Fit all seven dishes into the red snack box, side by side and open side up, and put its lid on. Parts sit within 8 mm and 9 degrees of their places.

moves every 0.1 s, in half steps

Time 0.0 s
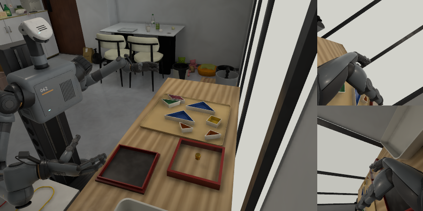C532 R438621383555482581580539454096t517487622i529606624m506607625r482607621e324664395 L483621564536487408407503463096t517513622i529394624m506393625r482393621e358656580

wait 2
Lr501511502
Lr504542495
Lr505563468
Lr504553450
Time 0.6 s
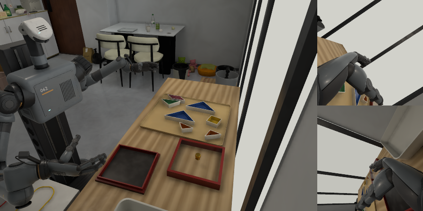C532 R438621383555482581580539454096t517487622i529606624m506607625r482607621e324664395 L483621564536487408407503463096t517513622i529394624m506393625r486435615e358656580

Lr501526456
hold
Lr500501493
Lr500499494
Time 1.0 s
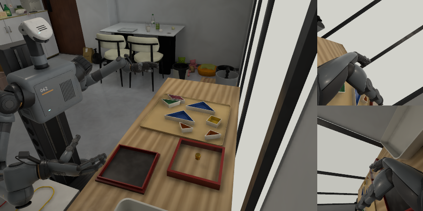C532 R438621383555482581580539454096t517487622i529606624m506607625r482607621e324664395 L483621564536487408407503463096t517513622i529394624m506393625r487461571e358656580

L500498500t500494502i499506501m500506500
L500496500t500489502i499511501m500512500
Lt500488502i499511501m500512500
Lt500488500i499512500m500512500
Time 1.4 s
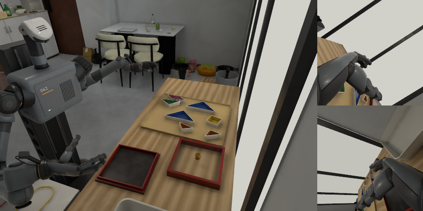C532 R438621383555482581580539454096t517487622i529606624m506607625r482607621e324664395 L483621564536487408407503463083t517503624i528404625m506403625r487460567e358656580

Lt500490500i499512500m500512500
Lt500491500i499511500m500512500
Lt500489500i499511500m500512500
Lt500490500i499511500m500512500
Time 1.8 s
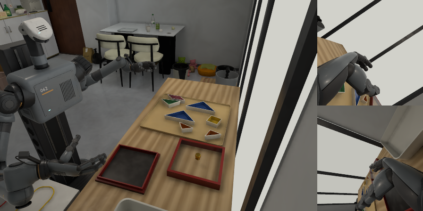C532 R438621383555482581580539454096t517487622i529606624m506607625r482607621e324664395 L483621564536487408407503463057t517491624i527418625m506418625r487460567e358656580

Lt500491500i499512500m500512500
Lt500491500i499512500m500512500
R500496500 L500496500t500491500m500511500
R500486500e500486500 L500486500t500490500i499506500m500505500e500486500
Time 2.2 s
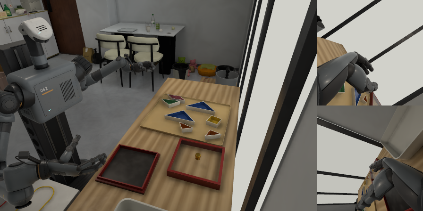C532 R438620383555482581580539454096t517487622i529606624m506607625r482607621e324663395 L483621564536487408407503463031t517480624i525432625m506432625r487460567e358656581

R500470500e500470500 L500472500t500499500i500502500e500470500
R500458500e500460500 L500458500t501490497i499508498m500506498r500500499e500460500
R498450500e500456496 L500448500t500497500i500502500m500502500r500500501e500456504
R500450500e500456496 L500450500t500495499i500502499m500502499r500501500e500456504
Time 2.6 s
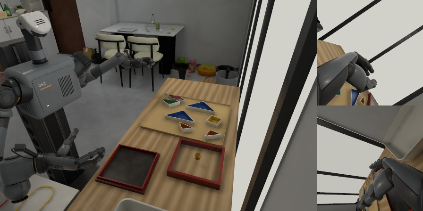C532 R438612383555482581580539454096t517487622i529606624m506607625r482607621e324656395 L483612564536487408407503463017t518472623i525438624m506438624r487460566e358648581

R500456500e500458498 L500458500t501486496i500506498m500506498r500500498e500458500
R500462500e500460502 L500462500t502474491i499512496m500512495r500500497e500460498
R500460500e500460502 L500460500t499502501i500498501m500499501r500500501e500458500
R500458500e500458500 L498458500i501493503m500493503r500500502e500458500
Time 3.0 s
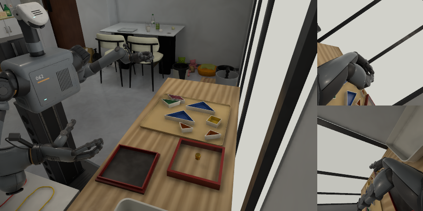C532 R438602383555482581580539454096t517487622i529606624m506607625r482607621e324646395 L483603564536487408407503463000t518456619i524444622m506445621r487460565e358639581

R500460500e500458500 L498460500i501492502e500460498
R500460500e500460500 L500460500m500496501e500460498
R500464500e500462502 L500462500e500460498
R500472500e498464506 L500472500e500464494
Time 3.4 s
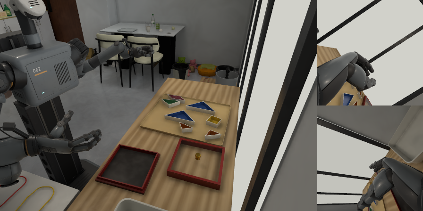C532 R438594383555482582580539454096t517487622i529606624m506607625r482607621e324637395 L483594564536487408407503463018t516470623i525436624m506436625r487460567e358630581

R500486500 L500486500e500480494
hold
hold
hold
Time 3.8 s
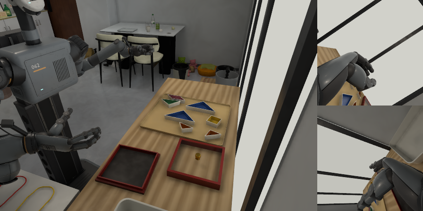C532 R438592383555482581580539454096t517487622i529606624m506607625r482607621e324635395 L483592564536487408407503463018t516471623i525436624m506436625r487460567e358627580

hold
hold
B500500508
L500500500 B500500525
R502500502 L500500502 B500500544
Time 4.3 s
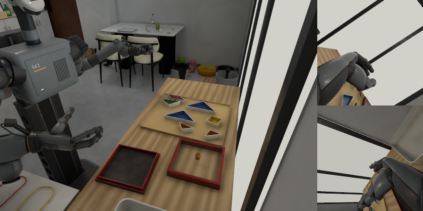C532 R440592385553482583581539456096t517487622i529606624m506607625r482607621e326635395 L481592567538487409408503461018t516471624i525436624m506436625r487460567e356627581

B500500557
L498502506 B500500558
B500500551
L500498498 B500500535
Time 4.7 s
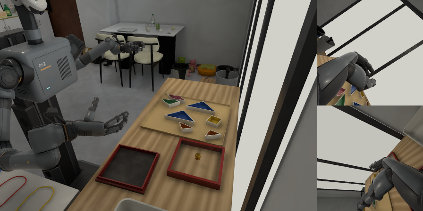C532 R458592403539483591587539470096t517487622i529606624m506607625r482607621e344635393 L467592590553487416416503446018t516471623i525436624m506436625r487460567e342628581

B501500516
R498500496 L502498494 B508500504
B522500505
B537500513
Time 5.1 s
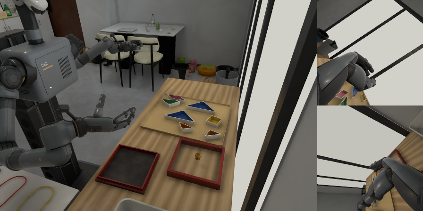C532 R463591406535482592588538473096t517487622i529606624m506607625r482607621e351635392 L466592592556487418418504443018t516471624i525436624m506436625r487460567e343627580

B548501519
B551501521
L504502502 B547501519
B536501514
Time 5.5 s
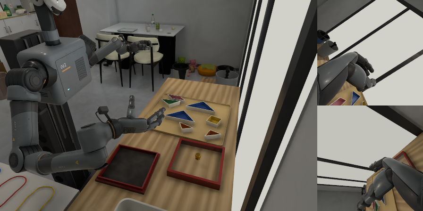C532 R491593406530483594589539479096t517487622i529606623m506607625r482607621e377635386 L483593592561487422421503439018t516471624i525436624m506436625r487460567e358628573

L490496502 B520500507
hold
hold
hold
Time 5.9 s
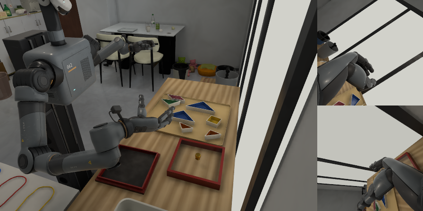C532 R496592406529482594590539480096t517487622i529606623m506607625r482607621e383635385 L486592593562487422422503438018t516471624i525436624m506436625r487460567e362627572

hold
hold
hold
hold
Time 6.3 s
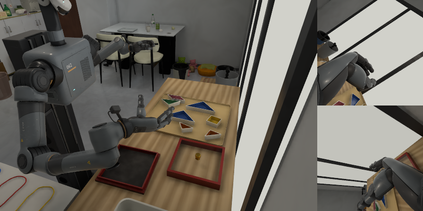C532 R496592406529482594590539480096t517487622i529606623m506607625r482607621e383635385 L486592593562487422422503438018t516471624i525436624m506436625r487460567e362627572

hold
L500502500
L510510494500502502500
L523524483500506506500e516510503
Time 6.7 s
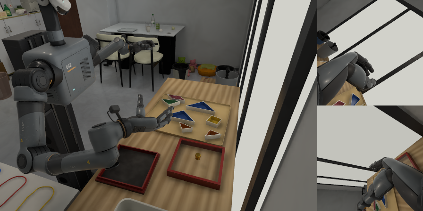C532 R496592406529482594590539480096t517487622i529606623m506607625r482607621e383635385 L486593593562487422422503438018t516471624i525436624m506436625r487460567e362628572

L535538468502512510500e530520505
L548554454503516514500e542524506
L561568437505520520500e552526508
L573580419509526524500e562528507
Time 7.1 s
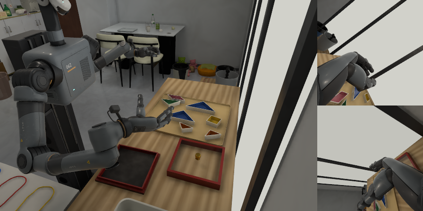C532 R496592406529482594590539480096t517487622i529606623m506607625r482607621e383635385 L494603584554493416416497446018t516471624i525436624m506436625r487460567e371633573

L578586401513528525500e574530507
L579590383517530529500e582530505
L577592371525532533500e590526504
L570590363533532533500e596520500
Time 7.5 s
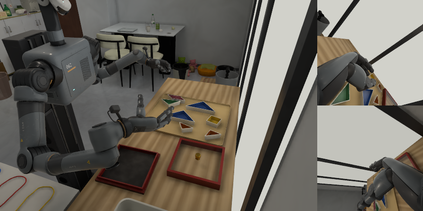C532 R496592406529482594590539480096t517487622i529606623m506607625r482607621e383635385 L512625557530516406407482468018t516471624i525436624m506436625r487460567e389639574

L562584363541530530500e602516498
L554576368549528528500e604508494
L547566380555524526500e604500492
L540554396561518519500e600494490
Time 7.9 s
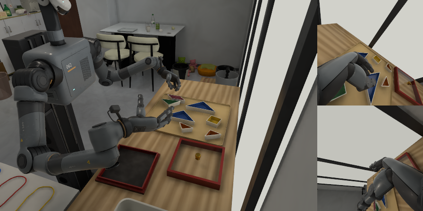C532 R496592406529483594590539480096t517487622i529606623m506607625r482607621e383635385 L523644528503552414406471480018t516471624i525436624m506436625r487460567e412641572

L534540416565512511500e595490486
L533524435564506503500e587484486
L532510451562502497500e582478487
L531498465560498491500
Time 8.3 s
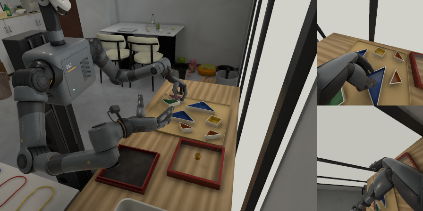C532 R496592406529482594590539480096t517487622i529606623m506607625r482607621e383635385 L530651514496585448406479473018t516471624i525436624m506436625r487460567e431638569

L529486477554494488500
L525480485545494486500
L520478489535494484500
L514478491527496487500
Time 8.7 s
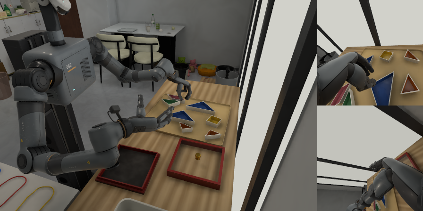C532 R496592406529482594590539480096t517487622i529606623m506607625r482607621e383635385 L536648512507598480406500465018t516471624i525436624m506436625r487460567e443633566

L510484496520496489500e522486499
L506490498510498494500
hold
L500498500500500500500
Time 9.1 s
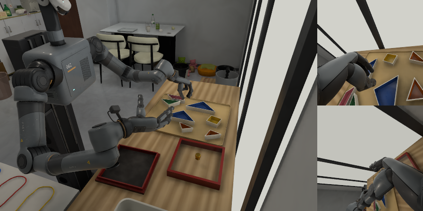C532 R496592406529482594590539480096t517487622i529606623m506607625r482607621e383635385 L537645511513599490407508464018t516471624i525436624m506436625r487460567e446631566

hold
L500500500
L500504500
L506514502500500504500
L510530502502500510500
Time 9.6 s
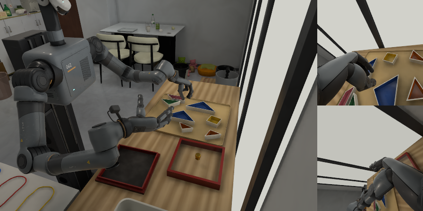C532 R496592406529482594590539480096t517487622i529606623m506607625r482607621e383635385 L538647512511599490407506463018t516471624i525436624m506436625r487460567e446631565

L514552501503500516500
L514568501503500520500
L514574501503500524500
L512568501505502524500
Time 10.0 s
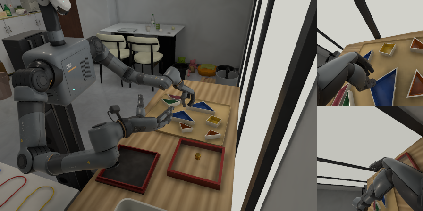C532 R496592406529482594590539480096t517487622i529606623m506607625r482607621e383635385 L541662512494600493407492463018t516471624i525436624m506436625r487460567e449631561

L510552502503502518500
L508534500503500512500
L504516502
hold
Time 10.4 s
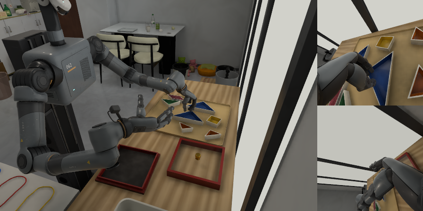C532 R496592406529482594590539480096t517487622i529606623m506607625r482607621e383635385 L542668513487599495408486463018t516471624i525436624m506436625r487460567e452631558

hold
hold
L510488500498500496500
L526478497498500494500
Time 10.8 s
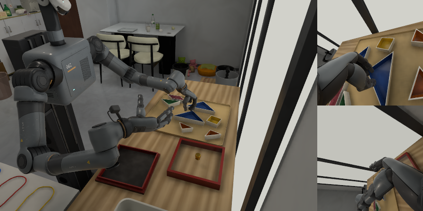C532 R496592406529482594590539480096t517487622i529606623m506607625r482607621e383635385 L543667513488599494408487463018t516471624i525436624m506436625r487460567e452630558

L546482494
L560494491e543470472
L554512492500500502500
L536522496500500504500
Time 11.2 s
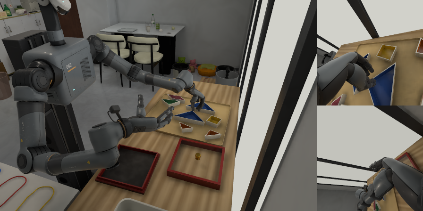C532 R496592406529482594590539480096t517487622i529606623m506607625r482607621e383635385 L554666511489599494408487463018t516471624i525436624m506436625r487460567e459625552

L514518497500500504500
hold
hold
hold
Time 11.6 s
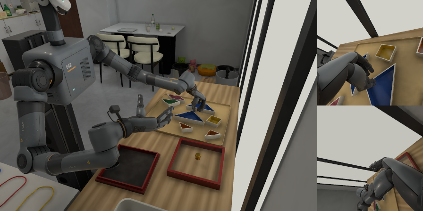C532 R496592406529482594590539480096t517487622i529606623m506607625r482607621e383635385 L556668511487599494408486463018t516471624i525436624m506436625r487460567e461624550

L500508502504500498500
L500518504506498498500t500498500i500502500m500502500
L500528502t501495499m500502499
L500534500500500498500t500498500m500502500
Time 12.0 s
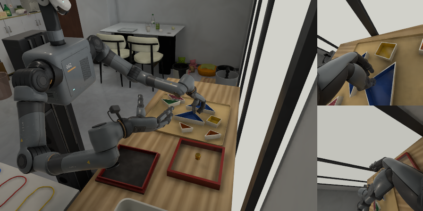C532 R496592406529482594590539480096t517487622i529606623m506607625r482607621e383635385 L556673512488599497408488462014t517468623i525437624m506438624r487460567e460625550

L500530500t500496500i500504500m500505500
L500522500i500504500
L500512500t500496500i500505500m500505500
Lt500496500i500505500m500505500
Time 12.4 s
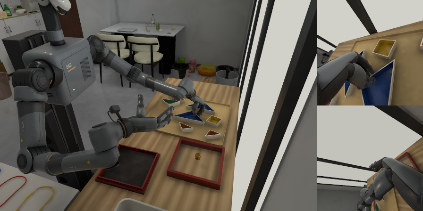C532 R496592406529482594590539480096t517487622i529606623m506607625r482607621e383635385 L556677512489599497408488462006t517465623i524442625m506443624r487460567e459626549

Lt500496500i500505500m500505500
Lt500496500i500505500m500505500
Lt500498499i500501499m500501499
L500498502t502484494i499507497m500507496r500500498
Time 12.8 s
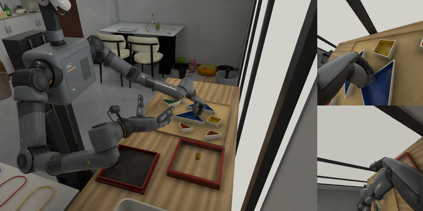C532 R496592406529482594590539480096t517487622i529606623m506607625r482607621e383635385 L556677512489599497408488463001t517463624i524446624m506446625r487460567e459626549

L498488502t504470485i499514493m500514491r500500497
L500474500t506463479i499518491m500518489
L500458500t506465480r500500497
L500442500i498519491r500500497
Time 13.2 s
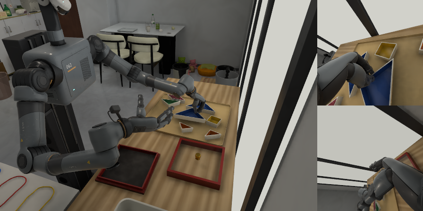C532 R496592406529482594590539480096t517487622i529606623m506607625r482607621e383635385 L556670512489599497408489463000t517460622i524446624m506447623r487460563e460626550

L500436500
L500440500r500500497
L500454502
L500468500
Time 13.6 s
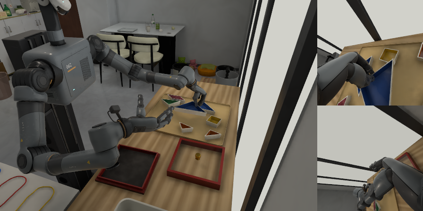C532 R496592406529482594590539480096t517487622i529606623m506607625r482607621e383635385 L556659512489599497408489462000t517460622i524446624m506447623r487460560e461623551

L500482500r500499497
hold
L498498502500500502500
hold
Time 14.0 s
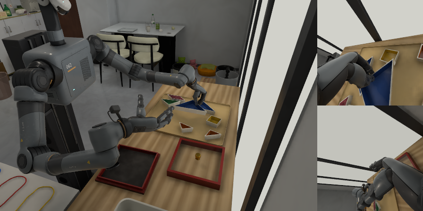C532 R496592406529482594590539480096t517487622i529606623m506607625r482607621e383635385 L556658512488599497408488462000t517460622i524446624m506447623r487459557e462623551

Lt506466481r500499499
B500500499
B500500493
B500500480
R498500498 L500498496 B500500465
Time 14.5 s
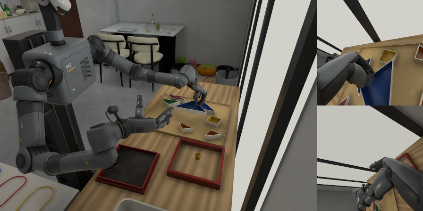C532 R495592405530483594590539479096t517487622i529606623m506607625r482607621e381635385 L556658510488599497408488463000t517460622i524446624m506447623r487458556e463623549

B500500452
R496500494 B500500442
L498498496 B500500434
B500500429
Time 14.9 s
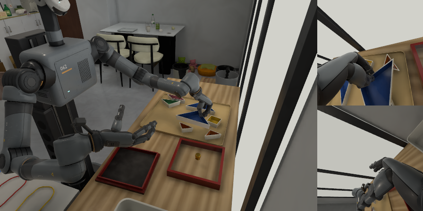C532 R478592385546482587585539463096t517487622i529606623m506607625r482607621e363635385 L557658477488599499403488480000t517460622i524446624m506447623r487458556e472623533

R498500500 B500500426
L500498500 B500500425
B500500426
B499500431
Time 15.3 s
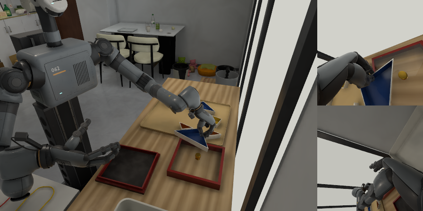C532 R456592366562482576576539448096t517487622i529606623m506607625r482607621e341635390 L552658441488599501401488500000t517460622i524446624m506447623r487458556e480622510

B499500439
B500500449
B500500461
R504500502 L502500504 B500500474
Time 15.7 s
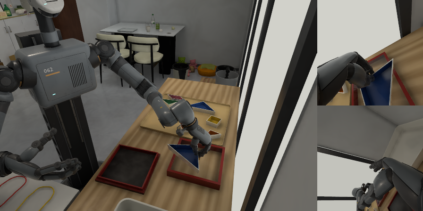C532 R431592353575482563564539434096t517487622i529606623m506607625r482607621e325635397 L539658408489599504402488518000t517460622i524446624m506447623r487458556e482622492

B500500488
R504498504 L502500506
hold
hold
